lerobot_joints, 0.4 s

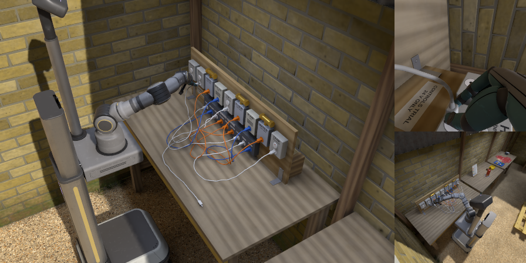R joints 25 65 65 84 -74 14 -46, 642 234 179, 73 -2 -69, 2 100 0, 4, tips 13 27 104, 13 48 106, 6 38 52. Torso joints 586. Base. Camera -239 -1375 1318, 38 68 -63, 87 -49 -1
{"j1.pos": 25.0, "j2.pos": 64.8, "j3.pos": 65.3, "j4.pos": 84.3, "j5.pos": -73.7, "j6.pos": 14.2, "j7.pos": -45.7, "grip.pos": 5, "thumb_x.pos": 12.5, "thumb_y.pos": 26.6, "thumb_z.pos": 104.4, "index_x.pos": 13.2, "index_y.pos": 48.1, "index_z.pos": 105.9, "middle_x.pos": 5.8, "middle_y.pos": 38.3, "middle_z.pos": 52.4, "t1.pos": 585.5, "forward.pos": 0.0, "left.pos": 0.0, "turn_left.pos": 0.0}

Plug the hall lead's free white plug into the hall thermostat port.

{"j1.pos": 24.7, "j2.pos": 67.4, "j3.pos": 67.0, "j4.pos": 81.5, "j5.pos": -72.5, "j6.pos": 16.1, "j7.pos": -49.5, "grip.pos": 0, "thumb_x.pos": 14.7, "thumb_y.pos": 39.5, "thumb_z.pos": 100.4, "index_x.pos": 15.2, "index_y.pos": 35.6, "index_z.pos": 101.4, "middle_x.pos": 5.8, "middle_y.pos": 38.3, "middle_z.pos": 52.2, "t1.pos": 585.5, "forward.pos": 0.2, "left.pos": 0.0, "turn_left.pos": 0.0}
